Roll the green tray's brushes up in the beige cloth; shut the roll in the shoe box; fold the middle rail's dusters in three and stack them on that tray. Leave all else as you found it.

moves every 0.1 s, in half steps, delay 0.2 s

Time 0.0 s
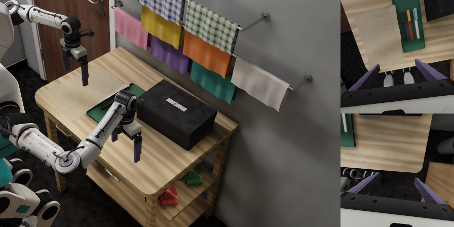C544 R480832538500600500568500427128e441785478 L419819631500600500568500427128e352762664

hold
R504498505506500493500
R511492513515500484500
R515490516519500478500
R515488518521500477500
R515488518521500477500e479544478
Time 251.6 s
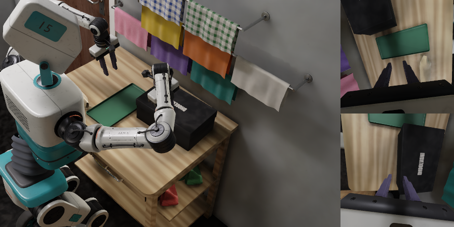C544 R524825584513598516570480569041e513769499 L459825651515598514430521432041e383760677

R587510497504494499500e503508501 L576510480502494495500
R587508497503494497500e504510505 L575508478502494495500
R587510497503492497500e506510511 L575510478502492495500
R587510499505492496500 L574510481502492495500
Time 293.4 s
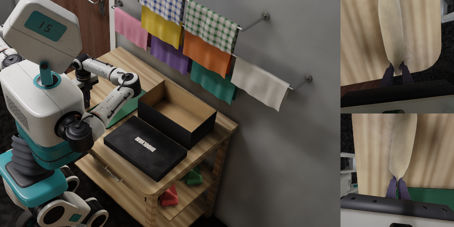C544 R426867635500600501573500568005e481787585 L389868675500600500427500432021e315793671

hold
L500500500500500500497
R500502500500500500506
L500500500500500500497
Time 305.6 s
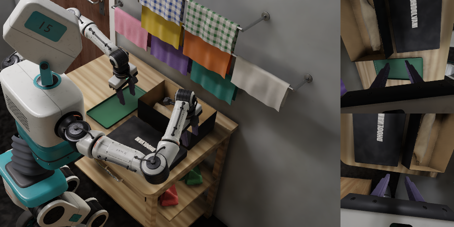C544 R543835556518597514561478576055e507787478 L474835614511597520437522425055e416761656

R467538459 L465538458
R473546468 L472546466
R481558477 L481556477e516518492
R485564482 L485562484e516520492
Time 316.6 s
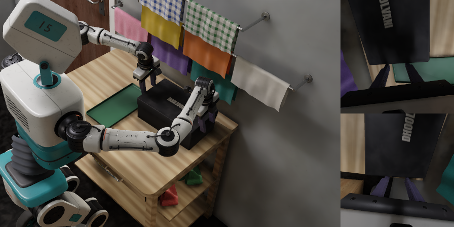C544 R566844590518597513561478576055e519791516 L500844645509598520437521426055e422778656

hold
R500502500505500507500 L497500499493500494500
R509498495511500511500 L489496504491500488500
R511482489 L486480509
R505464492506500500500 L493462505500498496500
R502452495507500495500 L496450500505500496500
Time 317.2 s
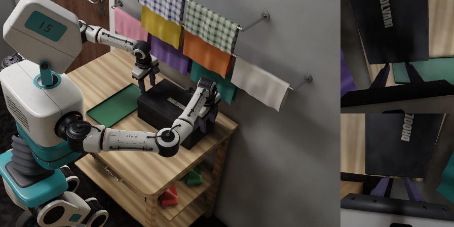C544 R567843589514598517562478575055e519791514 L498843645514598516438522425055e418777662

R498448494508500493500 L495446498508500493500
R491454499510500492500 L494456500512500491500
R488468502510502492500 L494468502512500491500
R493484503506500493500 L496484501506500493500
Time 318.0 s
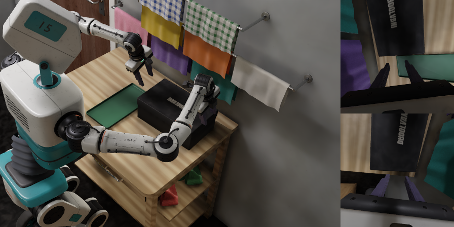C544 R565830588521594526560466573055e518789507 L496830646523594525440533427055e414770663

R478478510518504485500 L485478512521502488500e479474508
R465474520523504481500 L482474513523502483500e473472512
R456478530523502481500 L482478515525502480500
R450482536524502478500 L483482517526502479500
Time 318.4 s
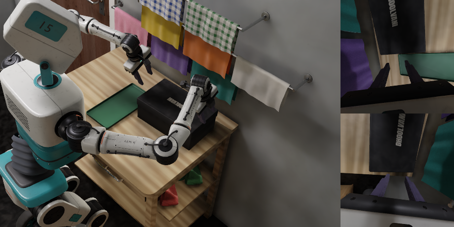C544 R562827590529590534559456568055e517790500 L494827647528590534442544431055e410766664

R448482537526502477497 L483482517526502479497
R446482539526502477500 L483482517526502477497
R448482543526502477500 L482480520526502477497
R450482542526500477500e499504492 L482480520526502477500
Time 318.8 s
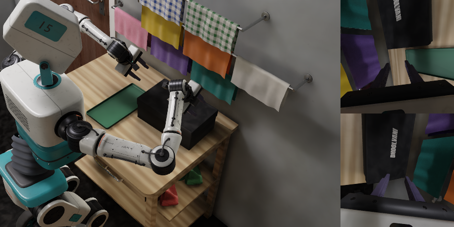C544 R551822597543576548551435557055e514792493 L491823651543576550450565443055e405762667

R453480541526500477500 L482480520526502477500
R458478542524500478500 L484478521524502478500e487486500
R459478545524500478500 L484478525524500478500
R460478547524502478500 L483476530525500480500
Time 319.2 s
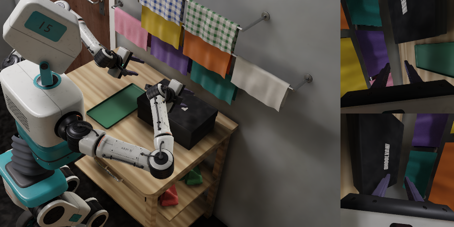C544 R541818607556557561538418542052e515794493 L487818655556556561462583459052e401760668

R457478550526502477500 L482478530524500478500
R458476552526500477500 L482476532526500477500
R458474554525500476500 L483476534526502477500
R460474553525502476500 L483476534526502477500
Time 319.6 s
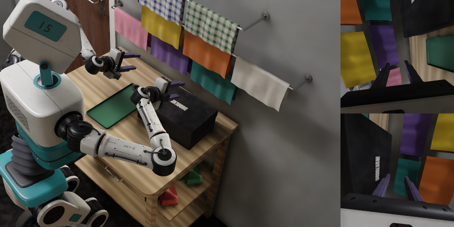C544 R531813617564534569524406525052e517800503 L483813661563534570477594475052e399759669

R462476553525502476497 L483478534526500477497
R468476551525500476500 L485478534524500478497e501506502
R471476547523500476497e495530562 L486478531523500476500e503504501
R473478542524500478500e493526554 L490478530523500476497e505510502
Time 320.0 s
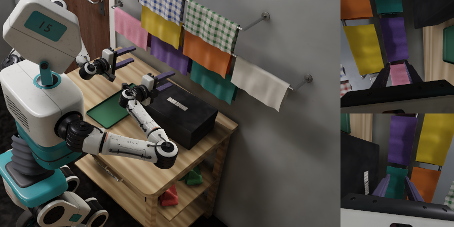C544 R523808629568509573507400506052e517809518 L479808669568509573493600494052e397761671

R479480536520500480500 L492480524521500481500e502522510
R490486519512500487500 L497488514513500489500
R496496506
hold
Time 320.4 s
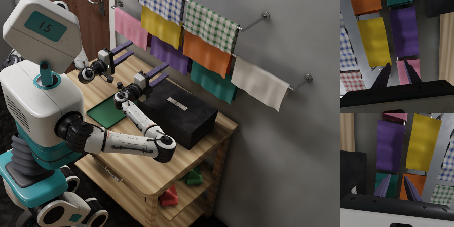C544 R518803637568487572492401491049e516813528 L477803674568487572508599510049e398764672

hold
L500500500
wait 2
R496490512510500492500 L497492510508500493500e498518507
R490484525517500483500 L496484518515500484500e496534517
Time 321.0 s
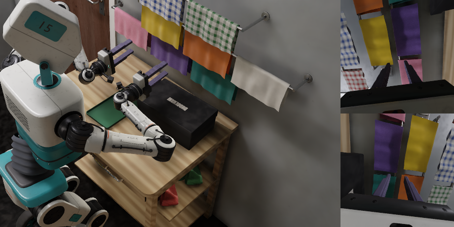C544 R517803637568486572491401490049e516813527 L477803674568486572509599511049e398764672

R488484530518500480500 L498484524518500480500e494540519
R492482529519500482500 L502482523519500482500e497538514
R497482527519500482500 L504482522519500482500e493538515
R499482526517500483500 L504482522519500482500e494538513
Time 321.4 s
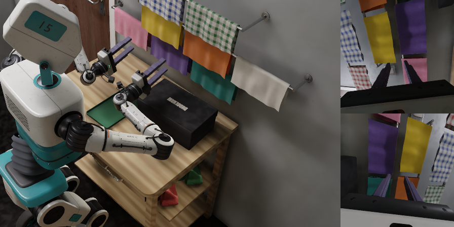C544 R516800642565470570480405478049e514817534 L477800678565471570520596521049e397772676

R503482525517500483500 L508484521518500485500e495536510
R505484519516498485500 L509484518516500485500e493534511
R504492511510498492500 L506490511e496522506
R501498504503500497500 L501496502503500497500
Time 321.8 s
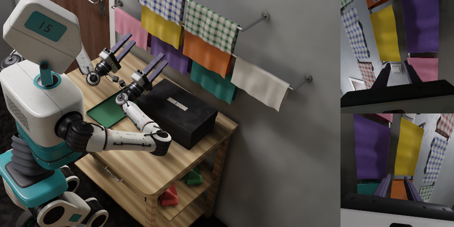C544 R516796648561453564468412466049e512818540 L478796683560454565532589534049e396780679

L499498498
hold
R503498503 L503500503
R514488514 L516490513e491504505
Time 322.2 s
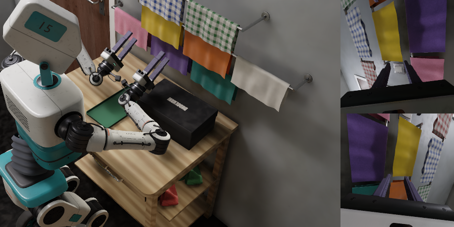C544 R516795649559450563466414463049e511819540 L478795684559450564534587537049e395781679

R524480525501500502500 L526480524e481508512
R528478530 L530480529e481514512
R526480529498500501500 L530480527e481518512
R524480525 L528480524501502502500e486514508
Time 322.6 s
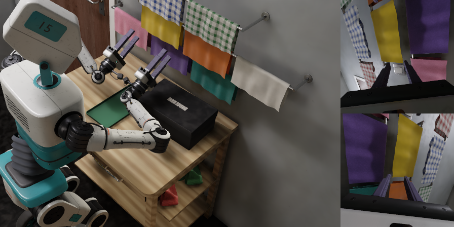C544 R520792652559450563466414463049e511816543 L482793687559450564534587536049e393783680

R522480524 L525482521e486512508
R520484520 L522482519
R518484519 L519484521
R517484517 L517484517
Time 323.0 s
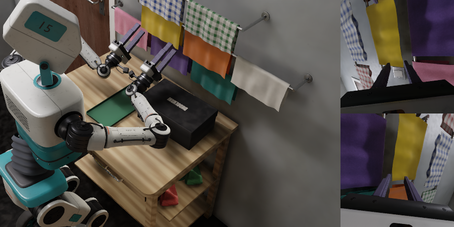C544 R525788658560450563466413463049e511814546 L488788693559450563534587536049e391785682

R514486514 L514486514
R509494507 L507492508
L503498503
R500500500
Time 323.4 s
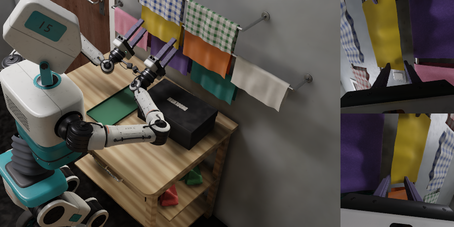C544 R528785661560450563466413463049e511812547 L492785696559450563534587537049e391784681

hold
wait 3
R497500497499502498497 L497500497500502500497
R494500496499504498487 L495500493499502498490
R492500497 L495500493
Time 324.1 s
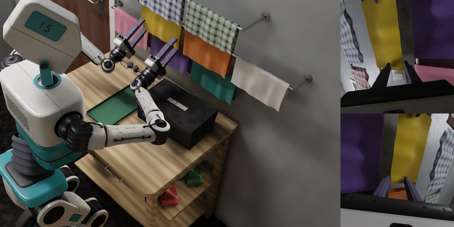C544 R529785661560450563466413464049e511812547 L492785696560450563534587536049e390784682

R494500496500500500482 L496500495
R496500495 L497498497
R496498495500500500486 L495498498502502499490
R496500495 L494498496502502499490
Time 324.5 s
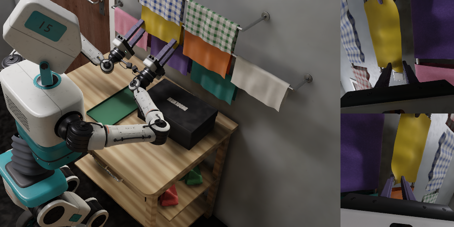C544 R527785660560450563465413464023e511812547 L491785695560450563535587536039e390784682

R496500495500500500495 L494500496500500500490
R494500496500500500492 L496500495500498500490
R494502496 L494502496500500500491
R494502496 L494502496500500500491
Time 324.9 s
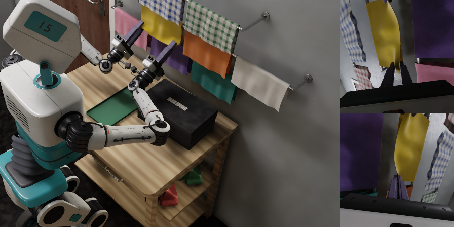C544 R526785659560450563465413464002e511813547 L490785694560450562535586536019e389784682

R496502495 L494502496500500500494
R496502495 L496502495500500500494
R496502495 L496502495
R494502496 L494502496
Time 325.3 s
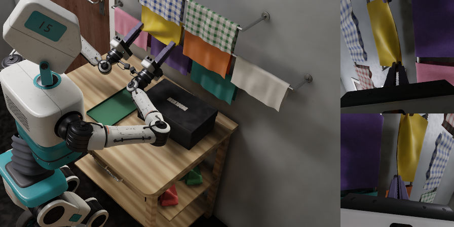C544 R525785658560450563465413464002e511813546 L489785693560450562535586536008e389785682

R494500496
L497500499
R500500500
hold
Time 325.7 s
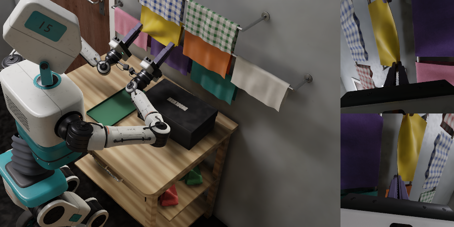C544 R524785657560450563465413464002e511814546 L488786692560450562535586536008e389785682

hold
hold
hold
hold
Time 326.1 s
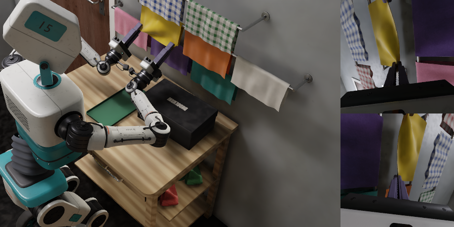C544 R524786657560450562465413464002e511814546 L488786692560450562535586536008e389785682

hold
hold
hold
hold
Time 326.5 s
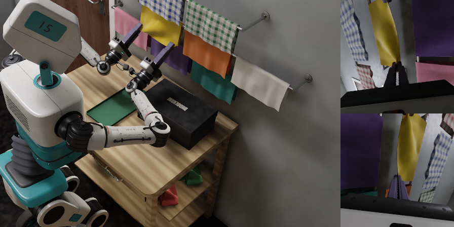C544 R524786657560450563465413464002e511814546 L488786692560450562535586536008e389785682

hold
R496498495493500509500 L494498496491500510500e491480499
R492496490483500517500e511478485 L490496491481498518500
R488492485480500520500e513468484 L486492486478498521500
